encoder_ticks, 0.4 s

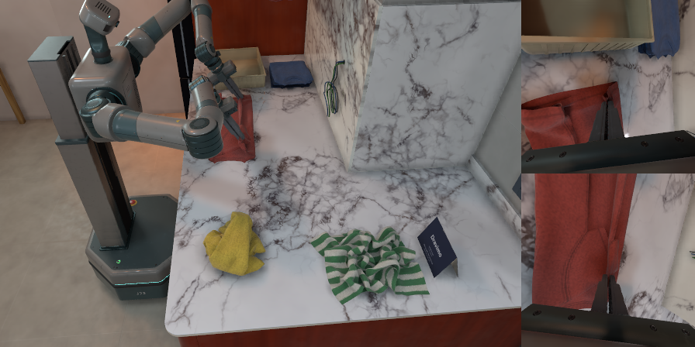R joints 100 36 -94 136 67 -91 10, 542 -131 48, 51 -1 -86, 86 0 51, 4. L joints 122 42 -125 139 63 -68 12, 550 203 36, 53 0 -85, 85 0 53, 3. Torso joints 598. Base. Camera 534 -1387 959, 5 75 -66, 100 -7 -1
3186,2461,978,3596,2809,1011,2167,4,3438,2527,627,3624,2759,1276,2181,3,598,0,0,2048

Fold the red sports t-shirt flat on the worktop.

3173,2454,948,3634,2738,999,2215,0,3407,2527,619,3664,2659,1241,2251,0,596,0,0,2048
